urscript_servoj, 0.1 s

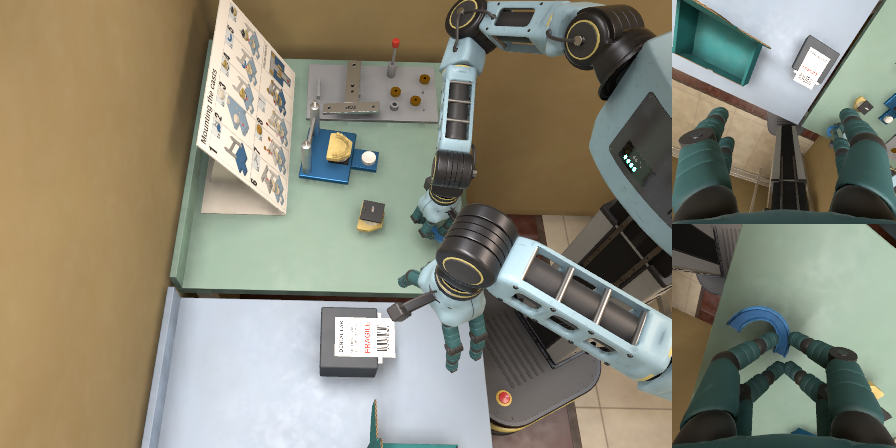R joints 16 61 -56 124 -135 79 -125, 310 -228 37, 0 0 -100, 100 3 0, 8, tips 19 -13 131, 19 12 131, -19 6 130, -19 -6 130. L joints 109 13 -94 70 -73 97 -33, 519 32 386, 0 0 -100, 0 -100 0, 112, tips 19 66 131, 19 -66 131, -19 -66 131, -19 66 131. Torso joints 851. Camera 774 197 1139, -22 -42 -88, -90 43 2
servoj([0.2793, 1.0580, -0.9720, 2.1600, -2.3488, 1.3817, -2.1857]) # right
rq_move(236) # right
set_thumb([0.019, -0.013, 0.131]) # right
set_index([0.019, 0.012, 0.131]) # right
set_middle([-0.019, 0.006, 0.130]) # right
set_ring([-0.019, -0.006, 0.130]) # right
servoj([1.8956, 0.2291, -1.6386, 1.2175, -1.2767, 1.6864, -0.5763]) # left
rq_move(0) # left
set_thumb([0.019, 0.066, 0.131]) # left
set_index([0.019, -0.066, 0.131]) # left
set_middle([-0.019, -0.066, 0.131]) # left
set_ring([-0.019, 0.066, 0.131]) # left
set_torso([0.851])

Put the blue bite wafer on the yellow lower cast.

servoj([0.2264, 1.0866, -0.8508, 2.2088, -2.3014, 1.4343, -1.6759]) # right
rq_move(255) # right
set_thumb([0.019, -0.006, 0.128]) # right
set_index([0.019, 0.002, 0.127]) # right
set_middle([-0.019, -0.001, 0.126]) # right
set_ring([-0.019, 0.002, 0.126]) # right
